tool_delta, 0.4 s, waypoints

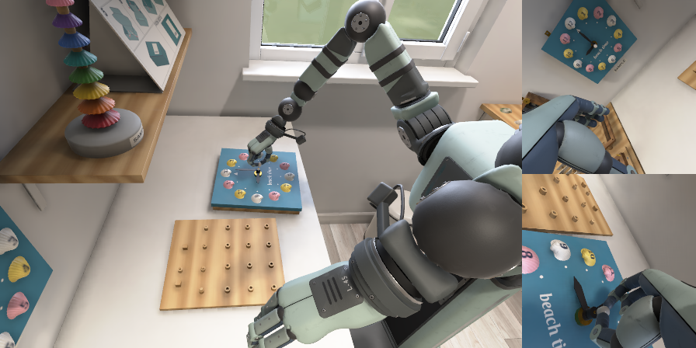R 31 598 702, -1 100 0, -90 -1 -44, 2, tips 15 28 90, 16 48 92, 5 37 53, -9 35 47. L 66 338 124, 0 100 0, 98 0 19, 81, tips 13 10 103, 18 -89 104, 3 -89 105, -11 -90 102. Base. Camera 672, 4 67 74, 100 -7 0

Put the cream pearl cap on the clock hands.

R502501500500500500498t501506497i501494497m500500500r500500500 L499500500500500500500 B500500500
